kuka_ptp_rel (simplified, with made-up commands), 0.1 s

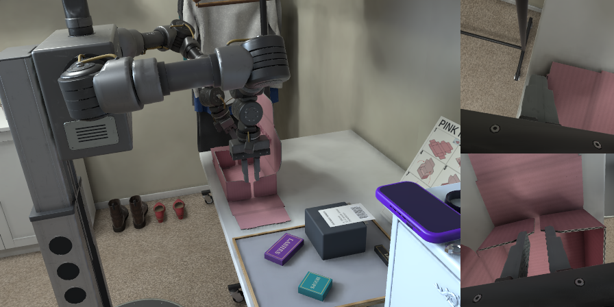R joints 95 9 -116 106 -65 -2 96, 450 -81 895, 0 -1 -100, -100 1 0, 21. L joints 88 47 -123 116 -47 -36 -30, 497 312 847, 39 -1 -92, 1 -100 2, 0. Torso joints 774. Base. Camera 188 -1186 1491, 17 90 -41, 97 -22 -8

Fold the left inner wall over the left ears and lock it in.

R: PTP_REL {A1 0.01, A2 0.06, A3 -0.01, A4 -0.02, A5 0.02, A6 0.03, A7 -0.08}
R: GRIP(24.7)
L: PTP_REL {A1 0.59, A2 0.04, A3 0.19, A4 2.28, A5 -0.85, A6 -2.98, A7 1.63}
